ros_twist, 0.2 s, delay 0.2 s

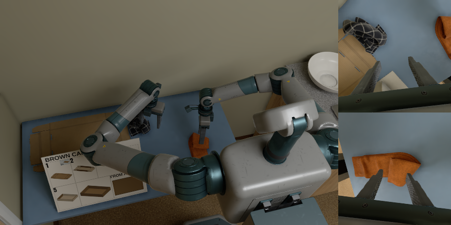R 500 13 76, -23 6 -97, 93 -27 -24, 62. L 572 263 177, 0 0 -100, -50 -87 0, 74. Base. Camera -306 437 1550, 55 -17 -82, -24 -97 4

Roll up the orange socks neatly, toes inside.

right_twist: {linear: {x: 0.032, y: -0.013, z: -0.009}, angular: {x: 0.03, y: 0.10, z: -0.13}}
right_gripper: {position: 0.055}
left_twist: {linear: {x: 0.000, y: 0.000, z: 0.000}, angular: {x: 0.00, y: 0.00, z: 0.00}}
left_gripper: {position: 0.074}
cmd_vel: {linear: {x: 0.000, y: 0.000}, angular: {z: 0.00}}
